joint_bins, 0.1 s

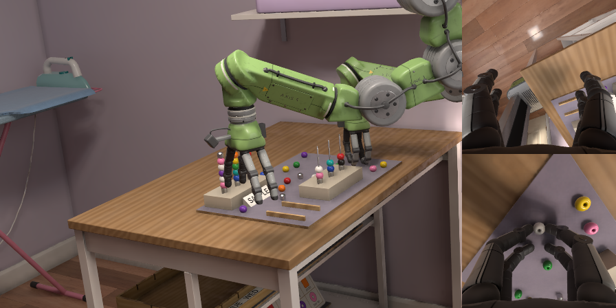R joints 3 -24 55 69 137 124 3, 439 -215 24, 0 -1 -100, -65 76 -1, 17, tips 19 -16 147, 18 17 147, -18 16 147, -18 -16 147. L joints 36 -16 73 58 116 153 -133, 408 435 157, 0 0 -100, 84 -54 0, 126, tips 18 74 147, 18 -74 147, -18 -74 147, -18 74 147. Torso joints 693. Base. Camera -432 1773 676, 53 -80 -27, -85 -52 -11

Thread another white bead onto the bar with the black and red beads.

128 128 128 128 128 128 128 2 128 132 126 128 123 126 128 123 126 128 133 126 128 128 128 128 128 128 128 255 128 128 128 128 128 128 128 128 128 128 128 128 128 128 128 128
